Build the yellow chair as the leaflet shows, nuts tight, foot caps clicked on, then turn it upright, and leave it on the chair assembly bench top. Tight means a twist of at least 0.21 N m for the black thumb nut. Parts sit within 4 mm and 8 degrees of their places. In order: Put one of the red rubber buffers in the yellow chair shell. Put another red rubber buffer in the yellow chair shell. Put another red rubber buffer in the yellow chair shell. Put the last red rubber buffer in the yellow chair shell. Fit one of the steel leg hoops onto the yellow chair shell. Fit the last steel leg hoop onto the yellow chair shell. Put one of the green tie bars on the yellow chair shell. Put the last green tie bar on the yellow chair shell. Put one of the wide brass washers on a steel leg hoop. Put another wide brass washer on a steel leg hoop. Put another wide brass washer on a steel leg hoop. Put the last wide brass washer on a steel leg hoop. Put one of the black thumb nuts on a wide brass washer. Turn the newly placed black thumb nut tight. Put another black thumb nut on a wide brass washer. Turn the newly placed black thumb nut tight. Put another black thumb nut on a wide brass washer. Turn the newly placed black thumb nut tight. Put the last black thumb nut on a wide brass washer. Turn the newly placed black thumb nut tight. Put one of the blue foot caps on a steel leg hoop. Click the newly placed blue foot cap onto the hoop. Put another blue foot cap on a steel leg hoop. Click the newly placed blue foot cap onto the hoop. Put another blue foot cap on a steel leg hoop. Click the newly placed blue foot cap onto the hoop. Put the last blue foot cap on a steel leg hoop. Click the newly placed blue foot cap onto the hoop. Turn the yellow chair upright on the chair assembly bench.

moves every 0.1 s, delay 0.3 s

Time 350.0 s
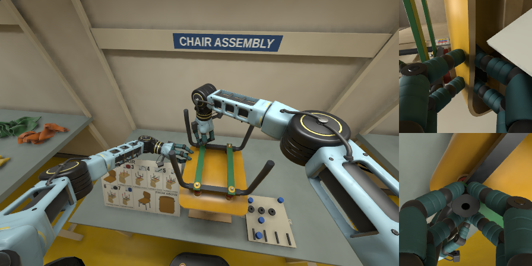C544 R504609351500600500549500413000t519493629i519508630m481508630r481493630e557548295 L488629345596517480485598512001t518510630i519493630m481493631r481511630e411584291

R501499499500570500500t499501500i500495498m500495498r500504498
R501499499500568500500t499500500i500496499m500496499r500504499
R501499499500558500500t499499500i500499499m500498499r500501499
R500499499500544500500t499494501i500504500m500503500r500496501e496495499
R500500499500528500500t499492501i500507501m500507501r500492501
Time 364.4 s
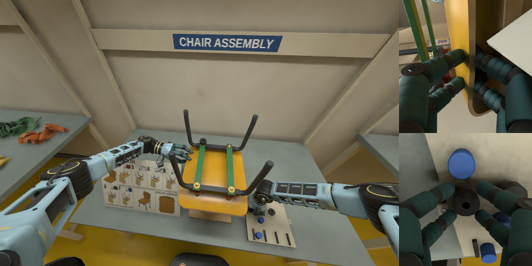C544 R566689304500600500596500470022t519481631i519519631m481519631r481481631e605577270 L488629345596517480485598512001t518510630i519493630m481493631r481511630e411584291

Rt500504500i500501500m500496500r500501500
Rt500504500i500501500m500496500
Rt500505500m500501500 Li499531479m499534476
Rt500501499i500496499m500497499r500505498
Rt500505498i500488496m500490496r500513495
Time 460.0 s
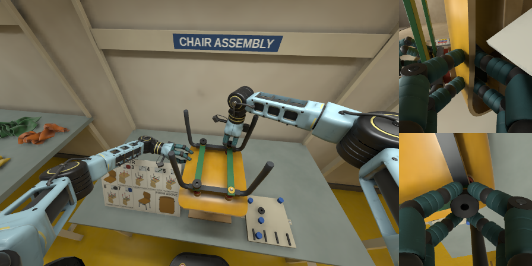C544 R534609347500600499550500587004t519489630i519510630m481508630r481490630e584545290 L488629344596517480485598512001t518510630i519493630m481493631r481511630e411584291

R501499499500470500500
R500499498500452500500i500501500
R500499498500440500500
R500499498500435500500
R501500498500434500500
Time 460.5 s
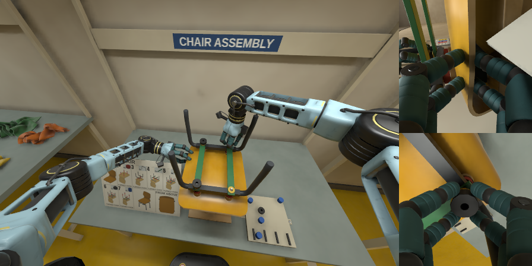C544 R534609347500600500568500574011t519486630i519513630m481513630r481486630e584543290 L488629345596517480485598512001t518510630i519493630m481493631r481511630e411584291

R501500498500435500500t499497501i500497501m500503501r500503501
R501500499500445500500
R500500499500459500500i500501500r500503501
R500499499500483500500t500509497i500485493m500486495r500513494
R500499498500506500500t500521491i500470482m500470484r500527483
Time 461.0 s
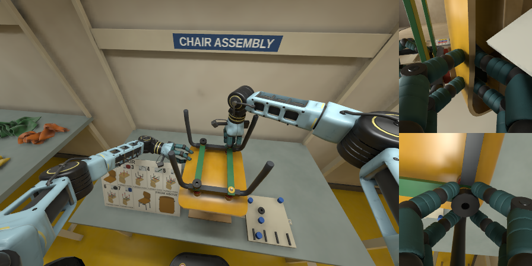C544 R534609347500600500499500600012t519486630i519514630m481513630r481486630e585545290 L488629344596517480485598512001t518510630i519493630m481493631r481511630e411584291

R501499498500530500500t500523488i500467478m500467479r500531478e497496501
R501498498500548500500t500516492i500474484m500477486r500524485
R501497498500560500500t499511495i500479488m500483490r500519489
R501497498500565500500t499512495i500478488m500482490r500520488
R500497498500567500500t499513494i500476486m500480488r500522487
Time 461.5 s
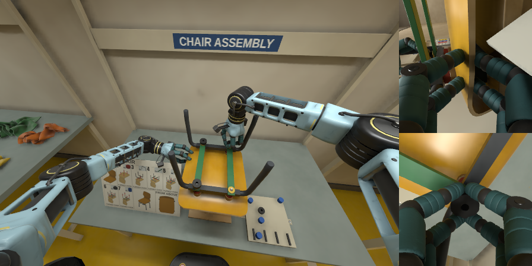C544 R534609347500600500468500595000t519492628i519507628m481505627r481494628e585546290 L488629344596517480485598512001t518510630i519493630m481493631r481511630e411584291

R500498498501565500500
R500498498501555500500t499508496i500483491m500487493r500516491
R500498498501540500500t499499501i500498499m500501500r500502499
R500498498500517500500t499492503i500508502m500510503r500491502
R500498499500495500500t499491502i500510502m500512503r500490502
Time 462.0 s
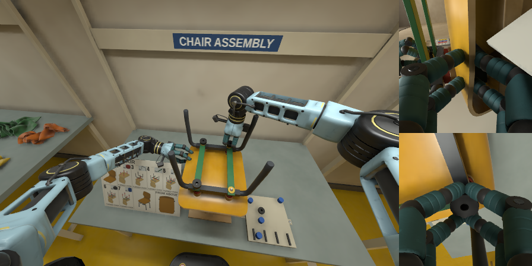C544 R534609347500600499550500586000t519492628i519507629m481505628r481494629e584544289 L488629344596517480485598512001t518510630i519493630m481493631r481511630e410584291

R500499499500470500500t499492502i500510502m500512503r500489502
R500499499500452500500t499494501i500508501m500509502r500492502
R501500498500440500500t500499500i500502500m500503501r500497501e499503501
R501500498500435500500t500501500i500499500m500499500r500501500
R501500498500434500500
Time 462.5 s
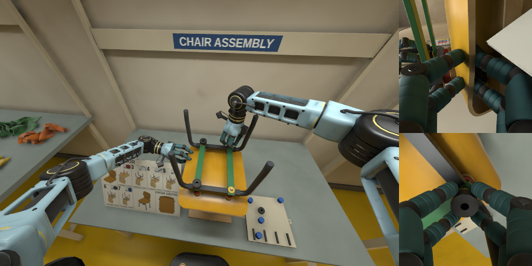C544 R534609347500600500568500573016t519483631i519515631m481515631r481485631e584544290 L488629344596517480485598512001t518510630i519493630m481493631r481511630e411584291

R500500498500435500500t500505500i500495500m500494500r500506500
R500499499500445500500t500505500i500495500
R500499499500459500500t500505500i500494500m500494500r500506500
R500499499500483500500t500503499i500495498m500495498r500505498
R501499498500506500500t500508496i500486494m500487494r500514494
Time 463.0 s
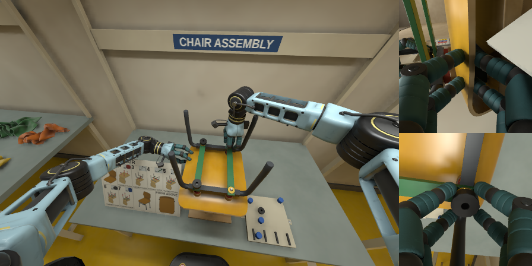C544 R534609347500600500490500599016t518484631i519516631m481517631r481484631e585546290 L488629345596517480485598512001t518510630i519493630m481493631r481511630e411585291

R501499498500530500500t500509496i500485493m500487494r500515493
R501499499500548500500i500487494m500489495r500513494e497497501
R501499499500560500500t500507497i500489495m500490496r500510495
R500499499500565500500t500508497i500487494m500489495r500512494
R500498499501567500500t500509496i500485493m500487494r500514493
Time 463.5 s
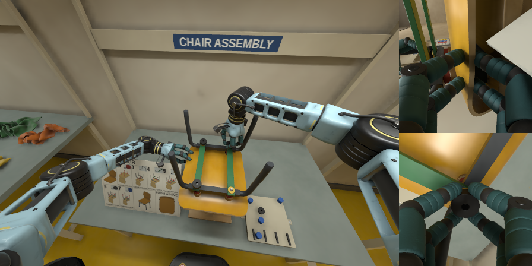C544 R534609347500600500464500593006t518489630i519511631m481510630r481489631e585546290 L488629344596517480485598512001t518510630i519493630m481493631r481511630e411585291

R500498499501565500500t500507497i500488495m500489495r500512495
R500498499501555500500t500502499i500496499m500497499r500504499
R500498499500542500500t500499500i500502500m500502500r500499500e496495501
R500499499500526500500t500497500i500504500m500504500r500497500
Rt500497500
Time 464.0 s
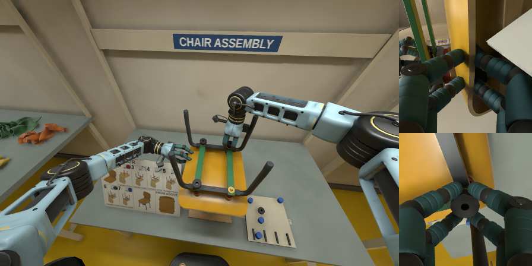C544 R534610347500600500550500586005t519489630i519510630m481509630r481490630e584545290 L488629345596517480485598512001t518510630i519493630m481493631r481511630e411585291

hold
R501499498
hold
Rt500501500r500499499
R500499498500495500500
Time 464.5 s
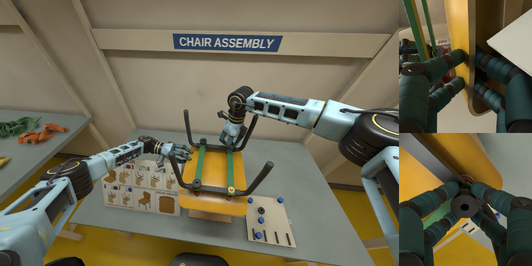C544 R534609347500600500579500561013t519485630i519514630m481513630r481486631e584543290 L488629345596517480485598512001t518510630i519493630m481493631r481511630e411584291

R500499498500487500500
R500500498500473500500
R500500499500457500500t500499500m500501500r500499501
R501500499500445500500i500501500m500502501
R501499499500437500500t500498501m500502501r500499501
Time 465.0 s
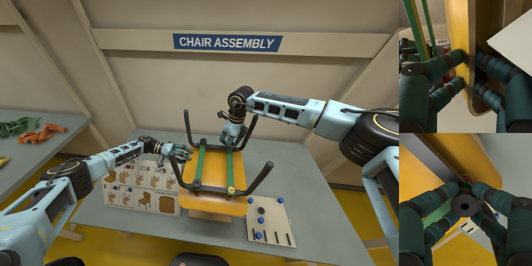C544 R534609347500600500576500565013t519486630i519515630m481513630r481485630e584543290 L488629344596517480485598512001t518510630i519493630m481493631r481511630e411584291

R501499498500435500500
R500499498500433500500t500499500
R500500498500440500500t500505500i500496500m500496500r500504500
R500500498500451500500
Rm500496500r500505500
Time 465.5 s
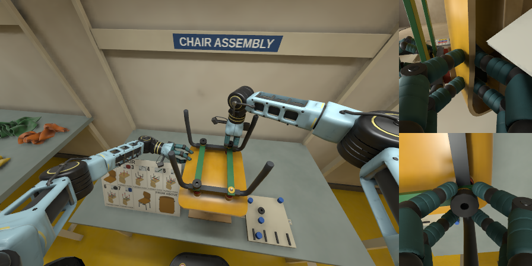C544 R534609347500600500525500597015t519484631i519515630m481515631r481484631e585545290 L488629344596517480485598512001t518510630i519493630m481493631r481511630e411584291

R501499498500494500500t500506498i500491497m500491497r500509497
R501499499500518500500t500512495i500482492m500482492r500519492
R501499499500540500500i500484493m500484493r500516493e497497501
R501499499500555500500t499508497i500487495m500487495r500512495
R501498498500563500500t499505498i500491496m500491496r500508496
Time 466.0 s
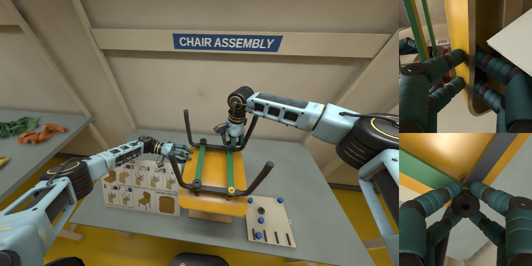C544 R534609347500600500459500591007t519489631i519512631m481511631r481489631e585546290 L488629344596517480485598512001t518510630i519493630m481493631r481511630e411584291

R501498498500566500500t499504498i500492497m500492497r500507497
R501499498501567500500t499503499i500494498m500494498r500506498
R501499498501561500500t499503499i500495498m500495498r500505498
R501499498501549500500t499499500i500500499m500500499r500500499e498495500
Rt499494500i500505500m500506500r500494500
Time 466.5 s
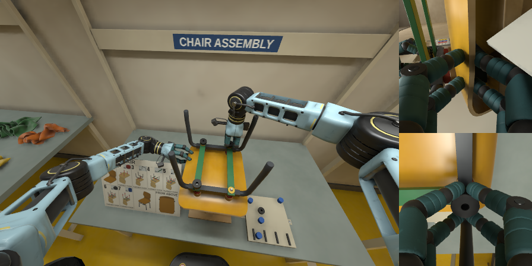C544 R534610347500600499525500597001t519492630i519509630m481508630r481492630e585545290 L488629344596517480485598512001t518510630i519493630m481493631r481511630e411585291

R500499498500506500500t499493501i500507501m500508501r500492501
R500498498500482500500t500493501i500508501m500508501r500492501
R500499498500460500500t500495501i500507501m500506501r500493501
R501499499500445500500i500503500m500502500r500497500
R501500499500437500500t500500499r500500501
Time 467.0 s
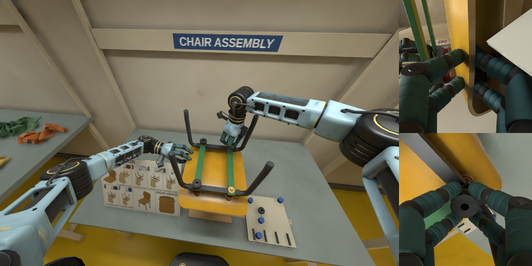C544 R534609347500600500575500566006t519488630i519511630m481511630r481489630e585543289 L488629344596517480485598512001t518510630i519493630m481493631r481511630e411584291

R501500499500434500500t500501500i500499500r500501500
R500500498500433500500
R500499498500440500500t500504500i500496500m500496500r500506499
R500499498500451500500t500505500r500505500
Rt500505500i500496500m500496500r500505500
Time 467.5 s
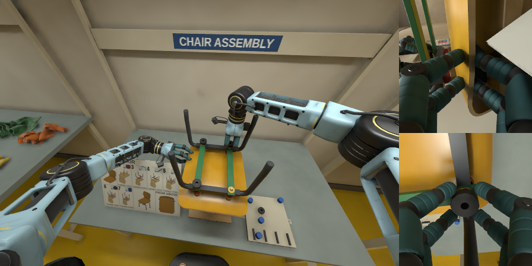C544 R534609347500600500517500599018t519483631i519518631m481517631r481483631e585545290 L488629344596517480485598512001t518510630i519493630m481493631r481511630e411584291

R500500499500494500500i500496500m500496500r500503500
R501500499500518500500t500504498i500494498m500494498r500506498
R501500499500540500500t500510495i500484493m500485493r500516492e497497501
R501499499500555500500t500514493i500480490m500480490r500520489 Lt501475484i499532479m499534475
R500499499500563500500t500512494i500482491m500482491r500517491
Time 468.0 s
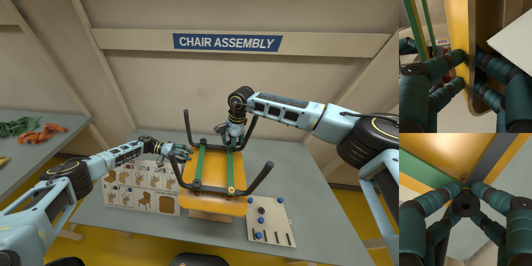C544 R534609347500600500459500591010t519488631i519514631m481513631r481488631e585546290 L488629344596517480485598512001t518510630i519493630m481493631r481511630e411584291

R500498499500566500500t500512494r500517491
R500498498500567500500
R500498499501561500500t500506497i500491496m500492496r500509496
R500498499501549500500t500499500i500500501m500501500r500500499
Rt500498500i500502500m500502500r500498500
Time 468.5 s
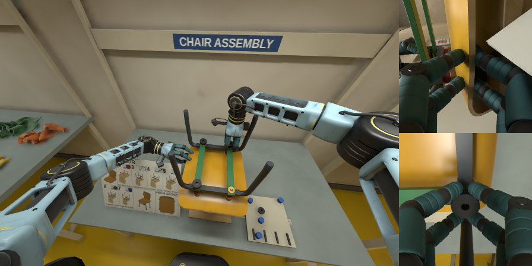C544 R534610347500600500525500597004t519490630i519511630m481509630r481491630e584545290 L488629345596517480485598512001t519510630i519493630m481493630r481511630e411584291

R501498499500506500500t500497500i500503500m500503500r500498500
R501499498500482500500
R500499498500460500500m500501500e498501501
R500500498500445500500
R500500499500437500500r500501499
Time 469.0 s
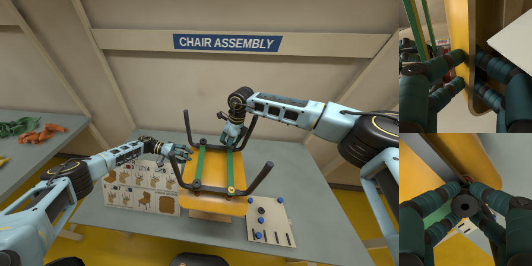C544 R534609347500600500575500566010t519487630i519513630m481512630r481488630e585545290 L488629345596517480485598512001t519510630i519493630m481493630r481511630e411584291

R501500499500434500500t500501500i500499500
R501499498500433500500
R501499498500440500500t499497501i500497501m500502501r500502501
R500499498500451500500t499497501
Ri500501500
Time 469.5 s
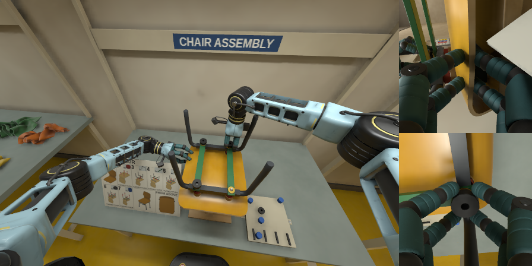C544 R534609347500600500517500599012t519486630i519514630m481513630r481487630e585545290 L488629344596517480485598512001t519510630i519493630m481493630r481511630e411584291

R500500498500494500500t500510496i500485493m500486494r500512494
R501500499500519500500t500521490i500470482m500471483r500527484e497497501
R501499499500540500500t500523488i500467478m500467479r500530479
R501498498500555500500t500519490i500468479m500471480r500529480
R501498498500563500500
